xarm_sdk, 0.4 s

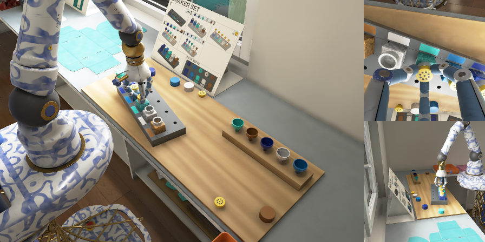R 411 92 100, 2 1 -100, 39 92 2, 23, tips 0 -19 145, 17 10 145, -17 10 145. Base. Camera -40 -661 798, 47 55 -69, 75 -66 -2
arm.set_servo_cartesian([411.3, 91.8, 100.3, 179.1, 0.8, 156.8])
arm.set_gripper_position(139)
arm.move_thumb(0.0, -19.1, 144.7)
arm.move_index(16.8, 9.8, 145.2)
arm.move_middle(-17.3, 10.4, 145.4)
base.move(0.0, 0.0, 0.0)

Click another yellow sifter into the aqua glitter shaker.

arm.set_servo_cartesian([411.3, 91.7, 107.2, 179.1, 0.7, 156.8])
arm.set_gripper_position(50)
arm.move_thumb(0.0, 6.0, 130.1)
arm.move_index(-16.1, -9.1, 120.1)
arm.move_middle(16.7, -9.2, 119.0)
base.move(0.1, 0.0, 0.0)
